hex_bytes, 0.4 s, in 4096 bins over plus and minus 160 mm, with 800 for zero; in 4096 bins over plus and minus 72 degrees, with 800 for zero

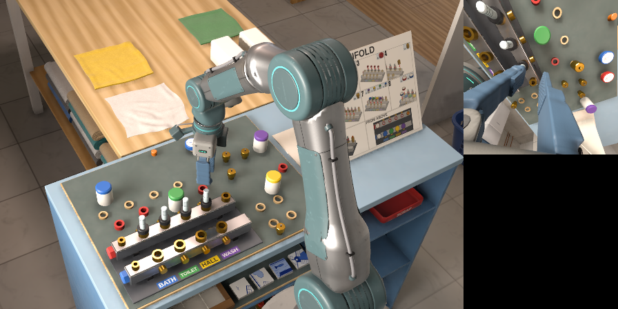R -7 1021 976, 1 100 5, 15 -5 99, 28. Base. Camera 1172, 4 70 71, 100 -5 0

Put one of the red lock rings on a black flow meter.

90BA70B3C76987145BAF2800800800
